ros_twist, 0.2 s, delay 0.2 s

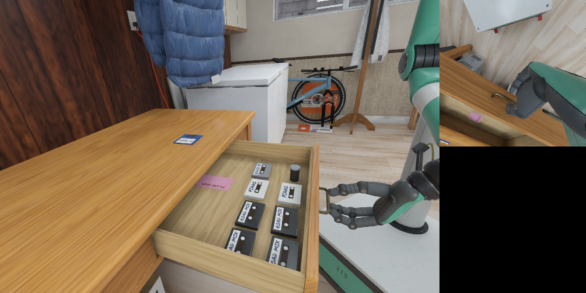R 441 57 42, 68 -72 -14, -9 10 -99, 32, tips 21 32 154, 30 85 155, 6 84 155. Camera 875 359 434, -32 -85 -41, -92 39 -9

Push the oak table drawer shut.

twist: {linear: {x: 0.024, y: -0.028, z: -0.002}, angular: {x: 0.00, y: 0.00, z: 0.00}}
gripper: {position: 0.032}
thumb: {thumb_x: 0.000, thumb_y: 0.000, thumb_z: 0.000}
index: {index_x: 0.000, index_y: 0.000, index_z: 0.000}
middle: {middle_x: 0.000, middle_y: 0.000, middle_z: 0.000}
